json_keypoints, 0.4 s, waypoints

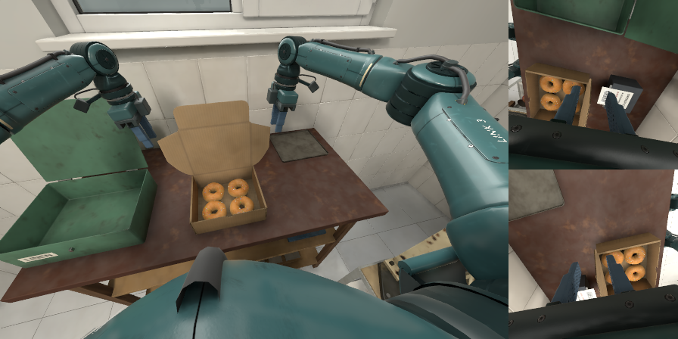R 596 -206 256, 0 12 -99, -100 0 0, 40. L 597 194 259, 1 -11 -99, 100 -1 1, 40. Base. Head -13 45. Camera 109 -18 555, 69 -16 -71, -22 -97 0
{"right": {"points": [596.3, -220.8, 374.8, 626.3, -206.4, 255.6, 565.9, -206.5, 255.7]}, "left": {"points": [595.8, 207.8, 377.8, 626.8, 194.0, 258.9, 567.2, 194.3, 258.3]}, "base": [0.0, 0.0, 0.000], "head": [-0.225, 0.784]}

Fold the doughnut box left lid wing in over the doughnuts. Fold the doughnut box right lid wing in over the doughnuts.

{"right": {"points": [596.4, -179.1, 361.9, 626.4, -164.7, 242.7, 566.0, -164.7, 242.8]}, "left": {"points": [592.4, 169.0, 366.2, 623.3, 155.2, 247.3, 563.7, 155.4, 246.7]}, "base": [0.0, -0.3, 0.000]}
